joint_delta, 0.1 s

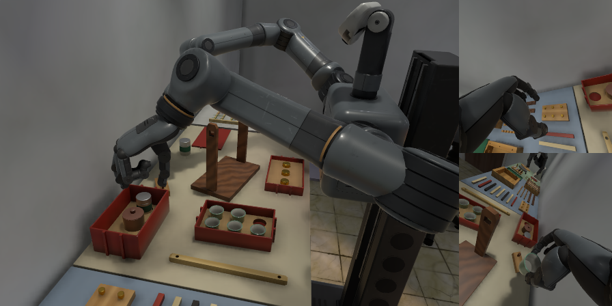R joints 115 66 -99 99 137 -51 -31, 581 -73 235, 0 -1 -100, 28 96 -1, 21, tips 16 21 124, 26 73 125, 6 44 63, -13 42 57. L joints 104 120 -85 130 83 -79 62, 480 420 305, 0 0 -100, -88 -48 0, 32, tips 16 -13 124, 26 -79 125, 6 -44 75, -13 -40 67. Torso joints 520. Base. Camera 234 895 636, 16 -87 -46, -98 -20 4

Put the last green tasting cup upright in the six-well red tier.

R521497548485540424464485t502511498i499490498m500500501r500500500 L500500500500500500500499t500500500i500500500m500500500r500500500 B500500500
